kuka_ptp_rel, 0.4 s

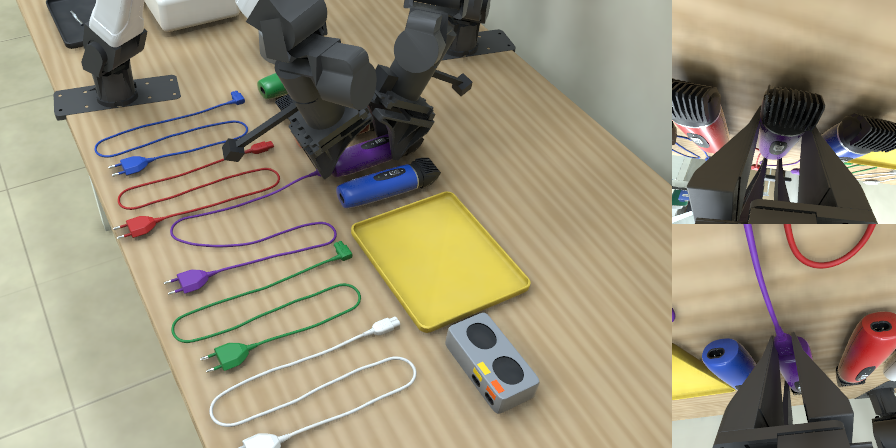R joints 40 23 99 47 68 -60, 343 -31 24, -9 40 -91, -98 -21 1, 16. L joints 35 5 125 28 70 -39, 313 85 20, 10 -48 -87, 98 21 0, 39. Camera 1124 -249 750, -66 21 -72, 27 96 2

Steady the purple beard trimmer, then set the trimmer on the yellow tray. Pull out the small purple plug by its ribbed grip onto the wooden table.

R: PTP_REL {A1 -0.04, A2 -0.11, A3 -0.19, A4 0.82, A5 0.97, A6 0.00}
R: GRIP(5.4)
L: PTP_REL {A1 0.37, A2 0.12, A3 0.00, A4 -0.60, A5 0.06, A6 0.12}
L: GRIP(28.9)
